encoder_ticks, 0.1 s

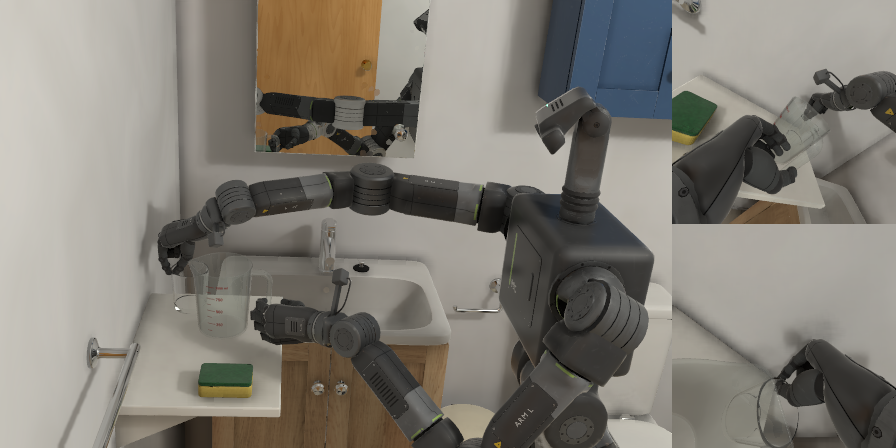R joints 93 18 -94 43 -122 55 -144, 751 -239 89, 15 -23 -96, 98 -5 17, 0, tips 15 41 124, 16 54 125, 6 45 63, -10 43 56, -22 41 51. L joints 31 7 -37 103 -162 43 -91, 531 -99 89, 22 -95 -24, -97 -22 -1, 25, tips 15 -27 124, 21 -67 125, 4 -67 125, -12 -66 122, -28 -69 109. Torso joints 342. Camera 524 1219 808, -7 -92 -38, -100 5 6
3109,2258,976,2534,655,2676,406,0,15,41,124,16,54,125,6,45,63,-10,43,56,-22,41,51,2399,2127,1628,3224,201,2540,1015,25,15,-27,124,21,-67,125,4,-67,125,-12,-66,122,-28,-69,109,342

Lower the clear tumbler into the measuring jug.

3109,2258,976,2535,655,2676,406,1,16,52,120,18,43,121,6,45,63,-11,43,56,-21,41,51,2452,2167,1592,3178,320,2486,967,21,15,-29,124,21,-66,125,3,-67,125,-12,-64,122,-28,-66,109,342
